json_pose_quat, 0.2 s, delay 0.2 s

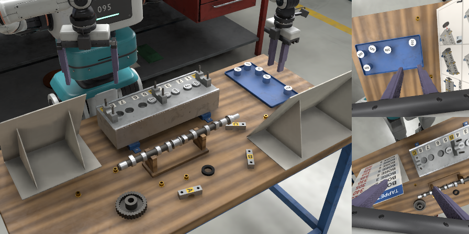R 371 -154 294, 0 0 -100, 50 87 0, 128. L 437 535 149, 0 -1 -100, 100 1 0, 40. Base. Camera 1396 -513 995, -66 42 -62, 54 84 0
{"right": {"position": [0.371, -0.154, 0.294], "rotation": [0.001, 0.257, 0.966, 0.001], "gripper": 0.128}, "left": {"position": [0.437, 0.535, 0.149], "rotation": [0.001, 0.704, 0.710, -0.004], "gripper": 0.040}, "base": [0.000, 0.000, 0.000]}

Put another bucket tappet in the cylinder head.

{"right": {"position": [0.372, -0.154, 0.294]}, "left": {"position": [0.455, 0.605, 0.087], "rotation": [-0.001, 0.704, 0.710, 0.003]}}
